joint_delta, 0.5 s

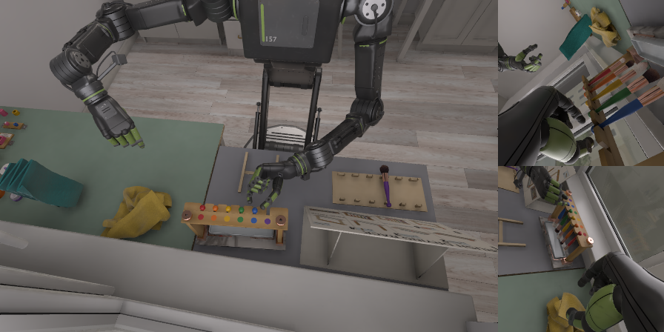R joints 71 74 -57 93 107 -74 -35, 474 -370 293, 0 0 -100, 62 78 1, 22, tips 15 21 124, 15 72 125, 7 44 74, -10 40 66, -21 39 60. L joints 20 14 -31 98 68 -24 -132, 571 -13 211, 97 -23 0, 23 97 -1, 12, tips 15 -28 124, 15 -66 125, 6 -44 74, -10 -40 66, -22 -39 60. Torso joints 430. Base. Camera 819 71 871, -46 -17 -87, -20 98 -8

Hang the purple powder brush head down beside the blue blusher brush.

R500499500499499500500499t500500500i500501500m500500500r500500500l500500500 L382537595677374367691499t500500500i500500500m500501500r500500500l500500500 B500500500
